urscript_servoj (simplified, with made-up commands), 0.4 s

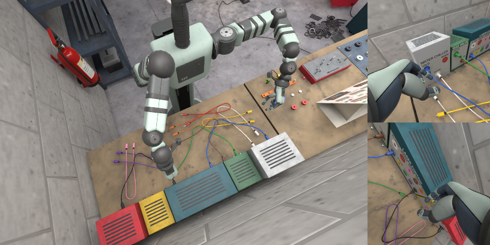R joints 147 -15 -31 100 -32 -36 -3, 493 -279 317, -40 -20 -89, 90 8 -43, 12, tips 12 22 104, 13 56 105, 5 37 63, -8 34 56. L joints 92 97 91 124 43 -13 -49, 415 293 252, -5 -59 -81, -100 9 0, 12, tips 12 -22 104, 13 -57 106, 5 -36 62, -8 -34 55. Torso joints 793. Base. Camera 622 -196 1092, -35 8 -93, 41 91 -8
right: servoj([2.5617, -0.2557, -0.5453, 1.7421, -0.5577, -0.6244, -0.0588])
right: rq_move(216)
right: set_thumb([0.012, 0.022, 0.104])
right: set_index([0.013, 0.056, 0.105])
right: set_middle([0.005, 0.037, 0.063])
right: set_ring([-0.008, 0.034, 0.056])
left: servoj([1.6017, 1.6860, 1.5914, 2.1583, 0.7577, -0.2266, -0.8574])
left: rq_move(218)
left: set_thumb([0.012, -0.022, 0.104])
left: set_index([0.013, -0.057, 0.106])
left: set_middle([0.005, -0.036, 0.062])
left: set_ring([-0.008, -0.034, 0.055])
set_torso([0.793])
set_base([0.000, 0.000, 0.0000])

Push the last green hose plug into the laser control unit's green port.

right: servoj([2.5613, -0.2481, -0.5520, 1.7454, -0.5599, -0.6207, -0.0678])
right: rq_move(215)
right: set_index([0.012, 0.057, 0.105])
left: servoj([1.6049, 1.6851, 1.5954, 2.1719, 0.7621, -0.2166, -0.8473])
left: set_thumb([0.013, -0.022, 0.104])
left: set_middle([0.005, -0.036, 0.063])
left: set_ring([-0.009, -0.034, 0.055])
set_base([-0.016, -0.056, 0.0001])
